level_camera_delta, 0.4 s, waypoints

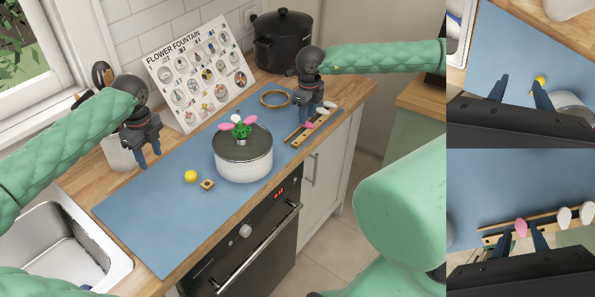R 209 735 949, 0 100 0, 70 0 72, 39. L -262 639 697, 0 100 -1, 51 0 86, 50. Camera 799, -6 67 74, 100 10 0

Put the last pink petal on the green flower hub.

R499522501500498500500 L500500500500500500500
